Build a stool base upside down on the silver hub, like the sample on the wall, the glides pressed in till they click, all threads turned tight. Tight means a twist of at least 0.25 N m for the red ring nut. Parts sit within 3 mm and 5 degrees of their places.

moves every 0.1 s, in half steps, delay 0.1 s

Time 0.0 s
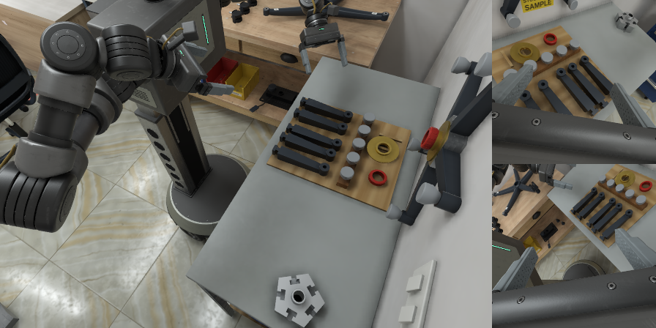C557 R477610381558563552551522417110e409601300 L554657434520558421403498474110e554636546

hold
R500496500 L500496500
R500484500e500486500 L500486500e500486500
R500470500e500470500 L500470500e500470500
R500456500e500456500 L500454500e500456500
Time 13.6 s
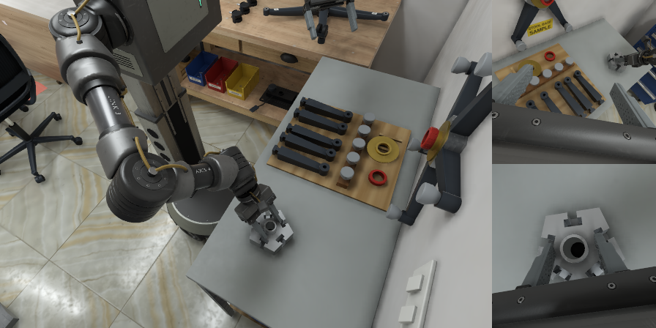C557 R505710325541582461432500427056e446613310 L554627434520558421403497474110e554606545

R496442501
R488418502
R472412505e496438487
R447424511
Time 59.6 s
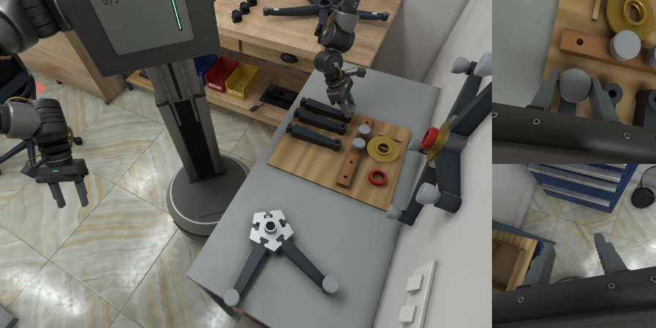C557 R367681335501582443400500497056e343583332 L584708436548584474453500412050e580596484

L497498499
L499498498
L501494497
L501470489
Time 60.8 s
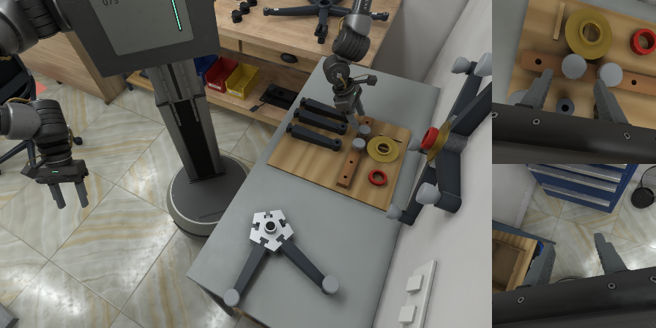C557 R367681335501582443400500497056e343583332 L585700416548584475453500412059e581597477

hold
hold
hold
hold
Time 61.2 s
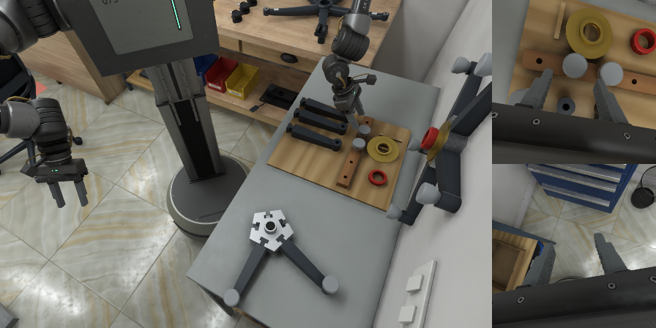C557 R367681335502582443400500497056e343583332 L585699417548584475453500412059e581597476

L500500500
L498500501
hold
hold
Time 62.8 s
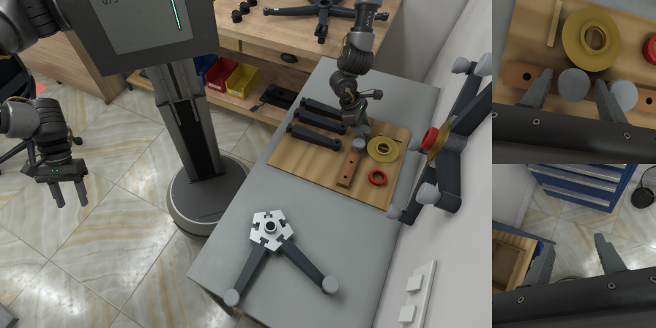C557 R367681335502582443400500497056e343583332 L593711412548584475453500412054e582603469

hold
L500500500
L500494500
L500470500
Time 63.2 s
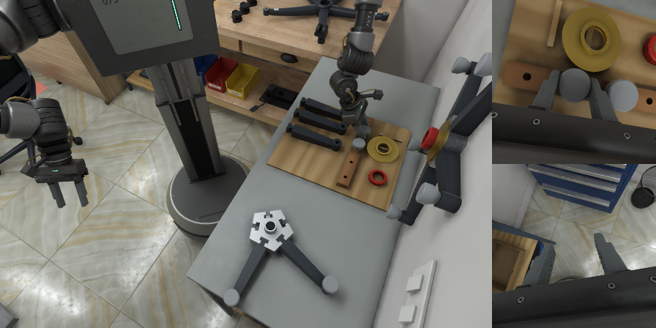C557 R367681335502582443400500497056e343583332 L593711412548584475453500412041e582603469

L498444501
L487442506
L475456514
L462478519
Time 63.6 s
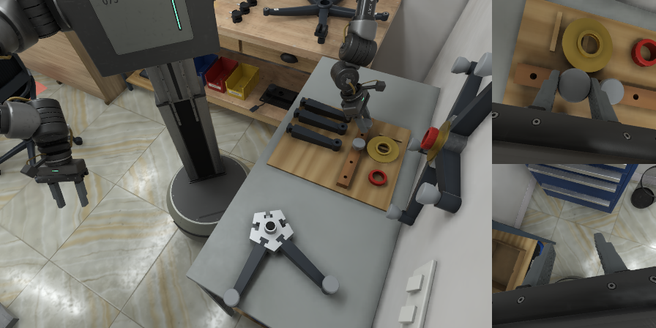C557 R367681335501582443400500497056e343583332 L591702413548584475453500412041e582599474

L455494523
L446504528
L444506528
L455510523
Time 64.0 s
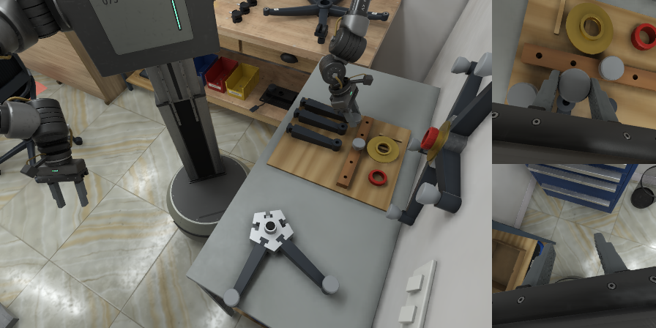C557 R367681335501582443400500497056e343583332 L580701419548584475453500412041e582598476

L473510515
L490508507
hold
hold
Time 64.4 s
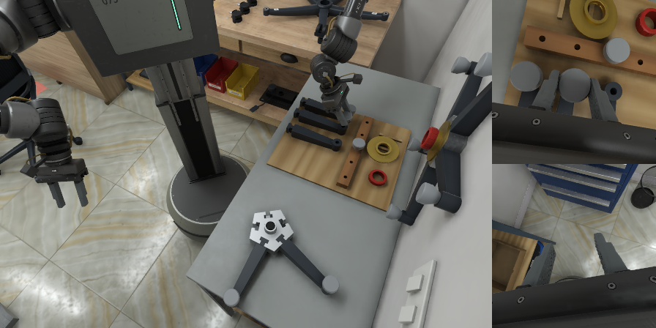C557 R367681335502582443400500497056e343583332 L577702421548584475453500412041e582599475

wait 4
L498498501
hold
hold
hold
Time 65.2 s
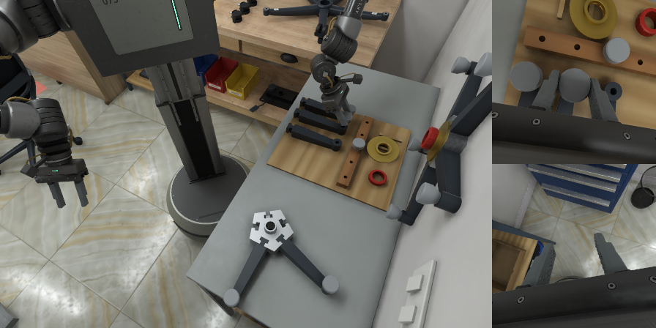C557 R367681335501582443400500497056e343583332 L576702421548584475453500412041e582599476

L500502500
L500508500
L501512502
L501516502
L498524501
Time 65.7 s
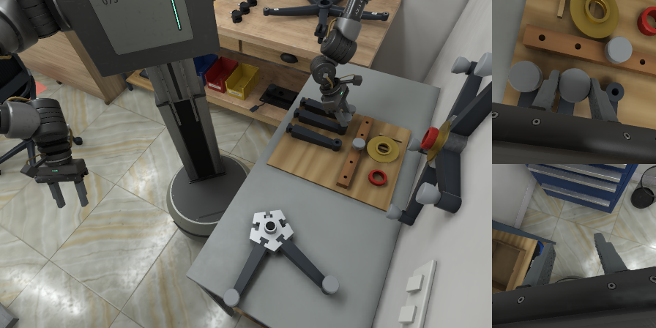C557 R367681335502582443400500497056e343583332 L577704421548584475453500412041e582600475

L498530501
L501528502503500501500
L500522500503500503500
L501522502
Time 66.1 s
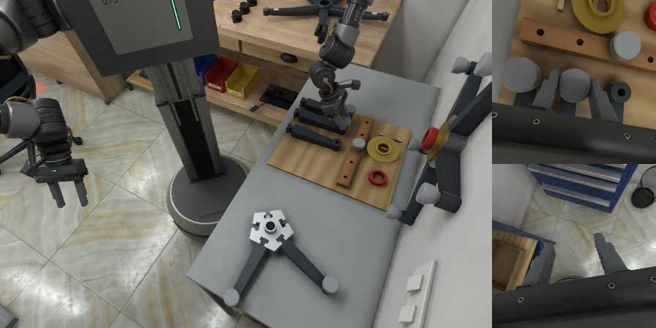C557 R366681335502582443400500497056e343583332 L577708421548584475453500411041e582602472

L503526501502500506500
hold
hold
hold
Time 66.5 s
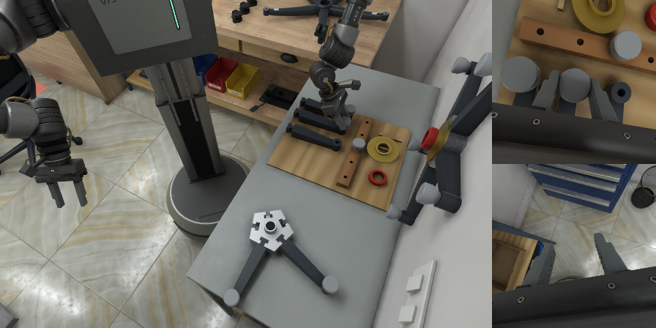C557 R366682335502582443400500497056e343583332 L577708421548584475454500411041e582602472

L500512500503502501500
L500500500502502499518
L500498500
hold
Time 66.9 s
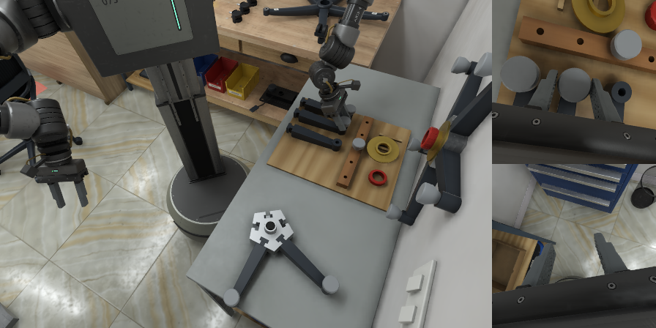C557 R367681335501582443400500497056e343583332 L577708421548584475453500412059e582602472

hold
L496492499
L498470488
L502448472
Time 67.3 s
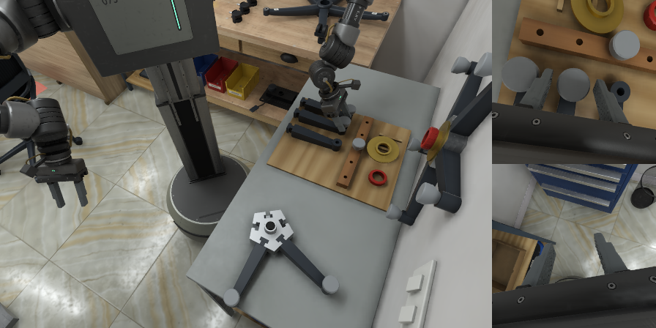C557 R366681335502582443400500497056e343583332 L576707421548584475453501412059e582602473

L506454439
L508476413
L506492414
L505498437
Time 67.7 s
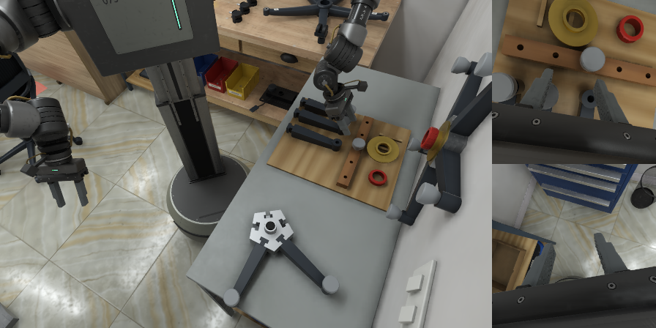C557 R367681335501582443400500497056e343583332 L577700408548584475453500412059e583602466

L501500470
L499498492
hold
hold
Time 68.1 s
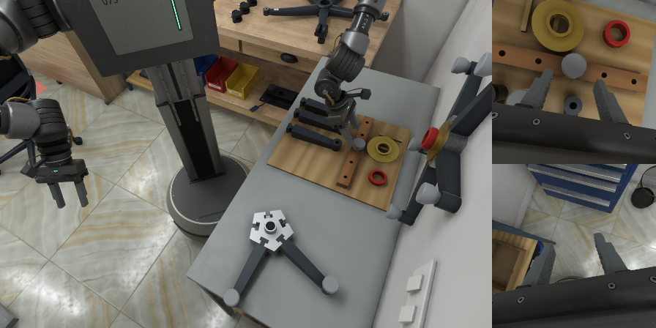C557 R367681335502582443400500497056e343583332 L578699402548584475453500412059e583605458

hold
L510512493
L522524489
L533540485e499506492
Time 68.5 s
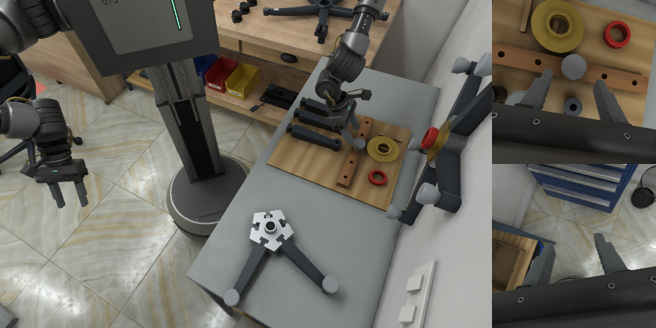C557 R367682335502582443400500497056e343583332 L579702401548584475453501412059e583605458

L536548482
L529544485
L514532491
L504516499
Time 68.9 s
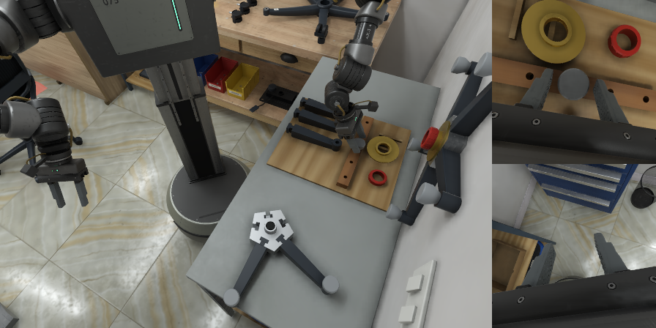C557 R367681335501582443400500497056e343583332 L585710398548584475453501412059e582607455

L500506500
hold
L498500501500500500470
hold
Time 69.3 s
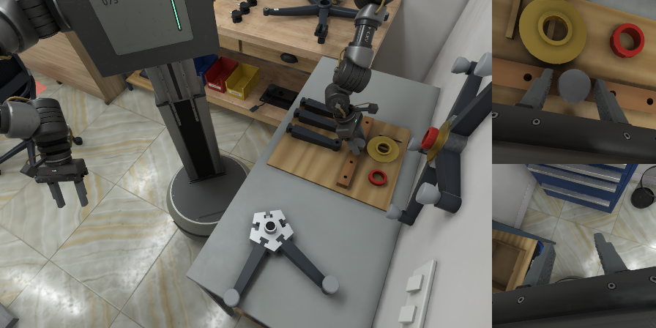C557 R367681335502582443400500497056e343583332 L585711398548584475453501412056e582608455

hold
hold
L500494500
L500470500
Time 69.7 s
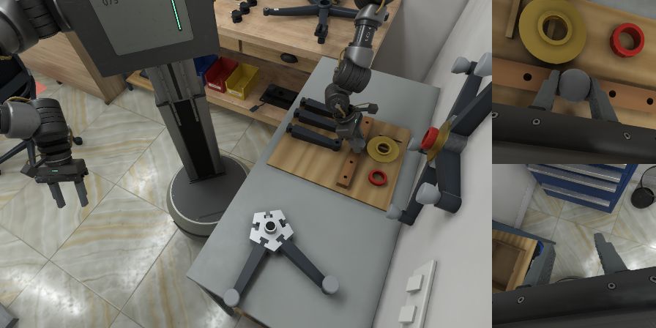C557 R367681335501582443400500497056e343583332 L585711398548584475453501412041e582608455

L496444501
L479442507
L454458513
L431480520
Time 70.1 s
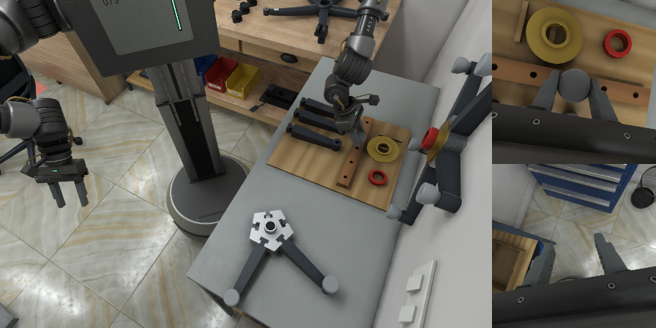C557 R367681335501582443400500497056e343583332 L581701400548584475453500412041e583605457

L423498521
L440510517
L467514508
L487510504
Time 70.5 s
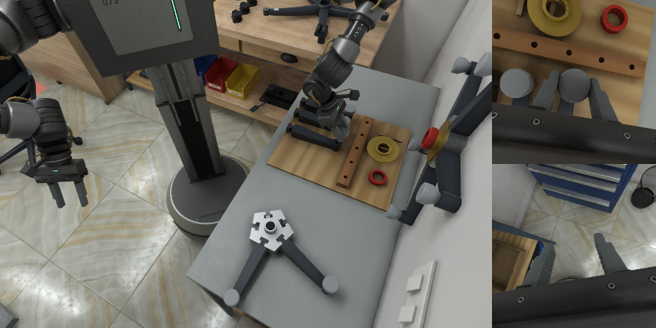C557 R367682335502582443400500497056e343583332 L569701403548584475453501412041e582609449

hold
hold
hold
L500500500
hold
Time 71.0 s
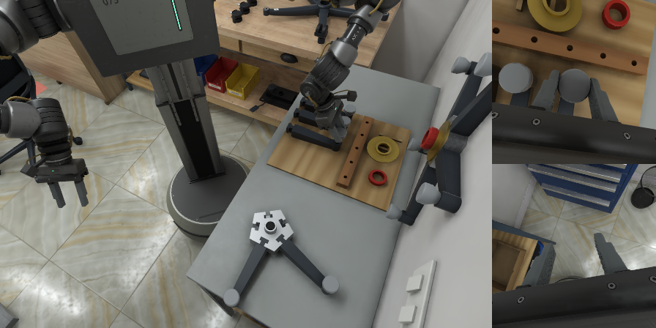C557 R367681335502582443400500497056e343583332 L568702403548584475453501412041e582609448

hold
L500504500
L500508500
L500512500
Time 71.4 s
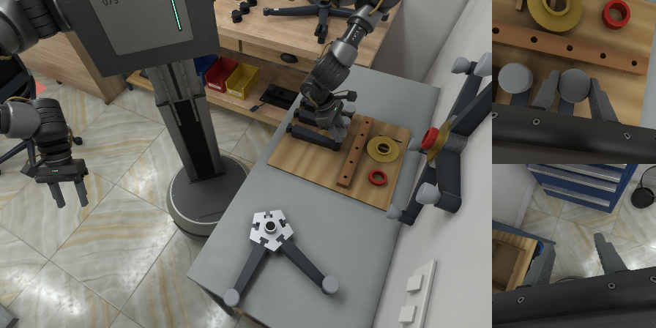C557 R367681335502582443400500497056e343583332 L568702403548584475453501412041e582610449

L500516500
L500524500
L500530500
L501528502
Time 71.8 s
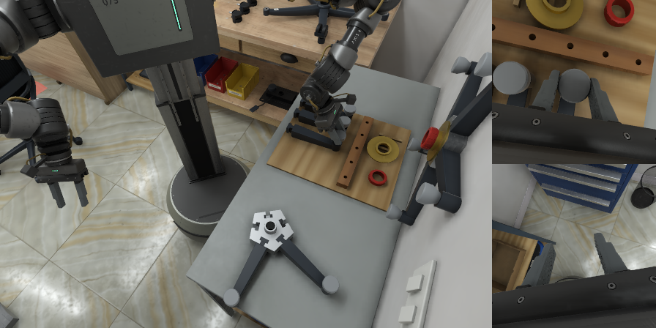C557 R367681335502582443400500497056e343583332 L569707403548584475453501412041e581611449

L501520502499500503500
L501522502502500506500e501498502
L501526502
hold
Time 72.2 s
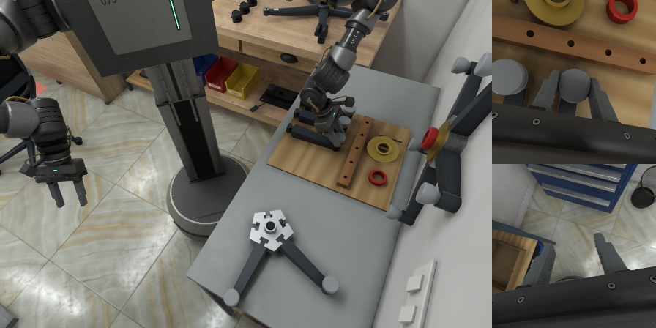C557 R366682336502582443400500497056e343583332 L569708403548584475453500412041e582611450

hold
L501514502501500504500
L500502500501500502518
L500500500
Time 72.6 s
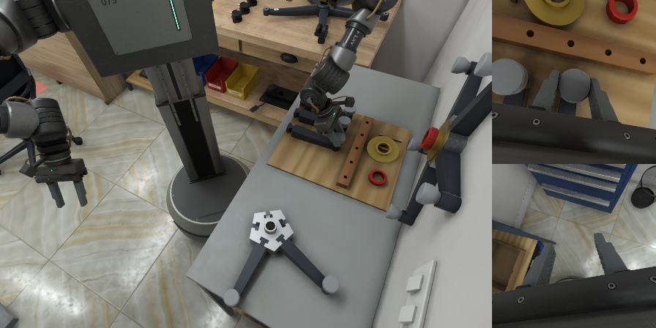C557 R366682335502582443400500497056e343583332 L569708403548584474453500412041e582611450

hold
hold
L496498501500500500500
L498498501
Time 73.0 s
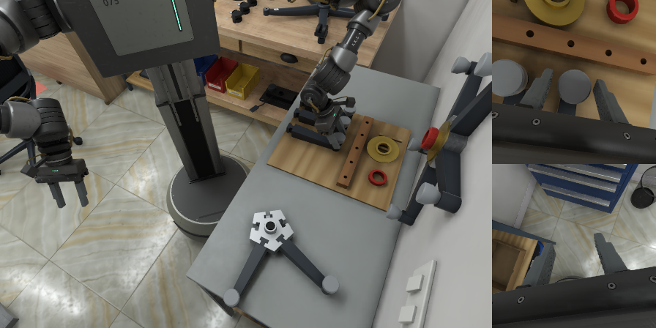C557 R367681335501582443400500497056e343583332 L569708403548584475453500412059e582611449

L498496501
L495476504503500503500
L485456507505500509496
L469460514507498517500
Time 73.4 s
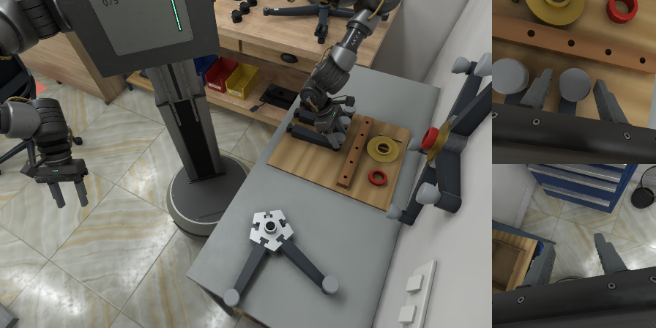C557 R367681335501582443400500497056e343583332 L568706403547585475453500412059e582610449

L453476523512498525500
L446492528516498531500
L446500528519500532500
L444506528516500531500
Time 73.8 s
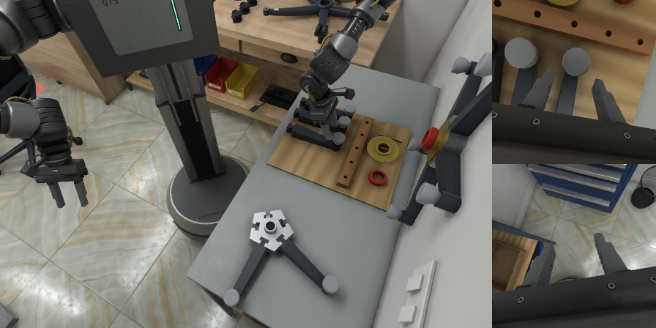C557 R366681335502582443400500497056e343583332 L560701408533593483454500411055e582606450

L444506528516498531500
L444504528516498531500
L447500525514500531500
L460500519512500524500
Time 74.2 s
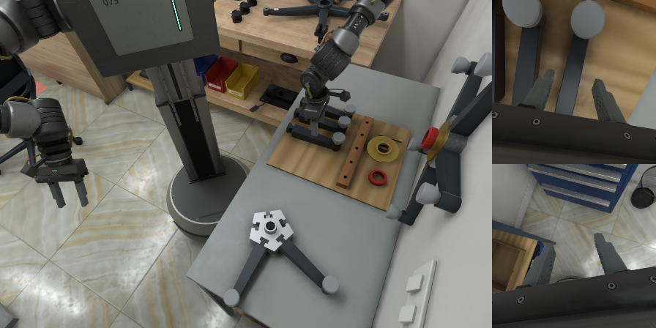C557 R367681335501582443400500497056e343583332 L547702414510599495455500411055e583605452

L475502512507498515500
L487502506504500507500
L494500502501500504500
hold
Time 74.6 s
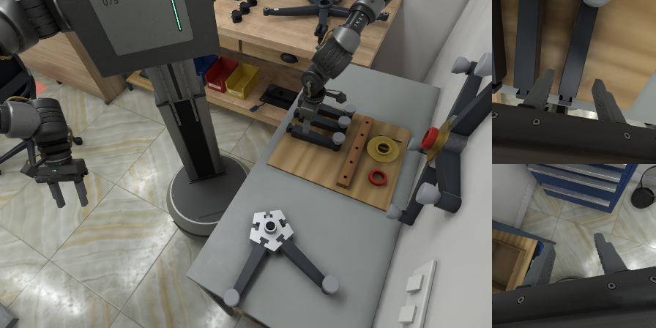C557 R367681335501582443400500497056e343583332 L542702417500600500455500411055e583605452

L500500500
hold
L501510502
L500528500
